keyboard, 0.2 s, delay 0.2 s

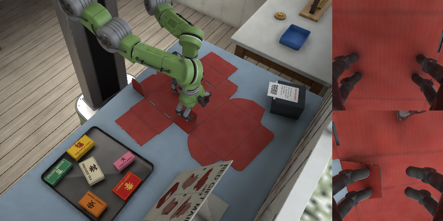R 114 932 707, 15 98 15, 70 -22 68, 52, tips 18 -34 133, 18 34 134, -18 34 134, -18 -34 134. L 97 959 851, 1 100 -1, 72 1 69, 90, tips 18 53 147, 18 -53 146, -18 -53 147, -18 50 146. Base. Camera 976, 1 80 60, 100 -1 0

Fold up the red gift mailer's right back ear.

R> d2 f5 w1 L> x16 index 0 1 1 ring 0 1 1
